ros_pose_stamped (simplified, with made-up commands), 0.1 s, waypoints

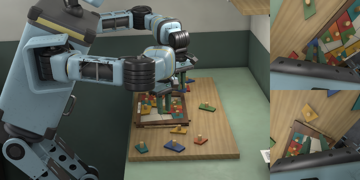R 435 -143 93, 0 0 -100, -78 -62 0, 30. L 525 87 93, 1 -1 -100, -91 -42 0, 13. Base. Camera 324 -1715 799, 0 93 -37, 100 -2 -6
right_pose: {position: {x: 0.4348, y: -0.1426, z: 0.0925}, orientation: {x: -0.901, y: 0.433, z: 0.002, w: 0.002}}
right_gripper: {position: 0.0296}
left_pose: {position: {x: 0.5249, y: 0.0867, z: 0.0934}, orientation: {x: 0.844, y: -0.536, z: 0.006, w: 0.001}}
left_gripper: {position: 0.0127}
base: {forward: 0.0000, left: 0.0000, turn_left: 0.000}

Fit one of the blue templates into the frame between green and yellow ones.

right_pose: {position: {x: 0.4449, y: -0.2301, z: 0.0914}, orientation: {x: -0.980, y: 0.197, z: 0.006, w: 0.000}}
left_pose: {position: {x: 0.4686, y: 0.0391, z: 0.0923}, orientation: {x: 0.689, y: -0.725, z: 0.000, w: 0.001}}
left_gripper: {position: 0.0063}
base: {forward: -0.0006, left: -0.0005, turn_left: 0.000}
